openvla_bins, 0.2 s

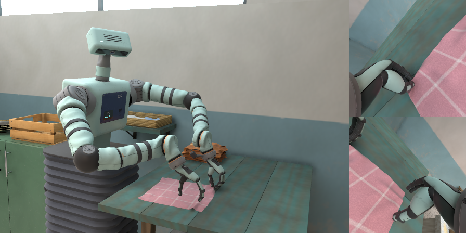R 57 288 1188, -4 98 17, 90 11 -43, 66, tips 12 0 104, 17 78 105, 3 79 105. L 166 291 1377, -18 96 23, -89 -26 38, 0, tips 14 -36 102, 18 -48 104, 3 -47 104. Base. Camera 1324, 3 -99 -16

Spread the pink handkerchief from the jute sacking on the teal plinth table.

128 128 128 128 128 128 208 128 128 128 128 128 128 128 128 128 128 128 128 128 128 128 39 127 137 129 128 122 129 128 122 129 128 128 128
